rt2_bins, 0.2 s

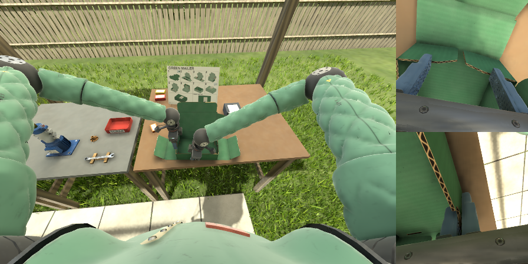R 541 35 31, 1 26 -96, -100 1 -1, 3. L 625 133 83, 2 0 -100, 100 -1 2, 82. Base. Head 0 50. Camera 136 1 756, 64 0 -77, 0 -100 0

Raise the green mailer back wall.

0 128 128 128 128 128 128 254 127 128 127 127 128 128 79 128 128 128 128 128
